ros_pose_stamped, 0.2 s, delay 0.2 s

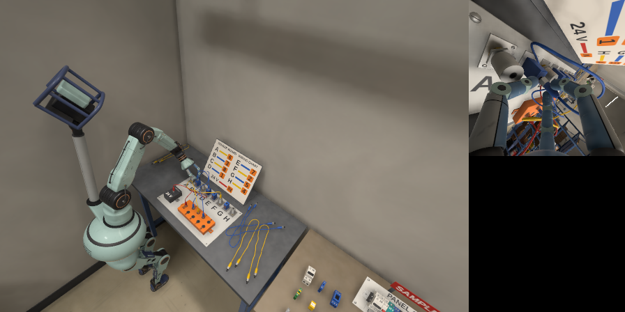R 469 -79 80, 11 -72 -68, 8 -68 73, 21, tips 0 -25 147, 13 8 146, -12 8 147. Base. Camera -207 -948 1191, 60 48 -64, 67 -74 7
pose: {position: {x: 0.4686, y: -0.0795, z: 0.0797}, orientation: {x: 0.916, y: 0.060, z: 0.034, w: 0.396}}
gripper: {position: 0.0207}
thumb: {thumb_x: 0.0000, thumb_y: -0.0251, thumb_z: 0.1469}
index: {index_x: 0.0126, index_y: 0.0083, index_z: 0.1464}
middle: {middle_x: -0.0123, middle_y: 0.0082, middle_z: 0.1467}
base: {forward: 0.0000, left: 0.0000, turn_left: 0.000}

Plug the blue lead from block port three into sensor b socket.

pose: {position: {x: 0.4693, y: -0.0795, z: 0.0800}, orientation: {x: 0.922, y: 0.061, z: 0.030, w: 0.382}}
gripper: {position: 0.0175}
index: {index_x: 0.0116, index_y: 0.0082, index_z: 0.1464}
middle: {middle_x: -0.0113, middle_y: 0.0083, middle_z: 0.1467}
